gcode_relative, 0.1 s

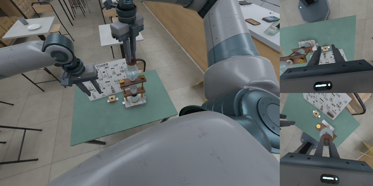R 498 -169 486, 0 0 -100, 33 -94 1, 20. L 472 74 363, 0 0 -100, 18 98 0, 46. Base. Camera 117 -30 802, 46 -23 -85, -44 -90 0

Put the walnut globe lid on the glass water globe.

T1 G91 G1 X-0.1 Y-0.3 Z0.0 A0.0 B0.0 C0.0 S7.0
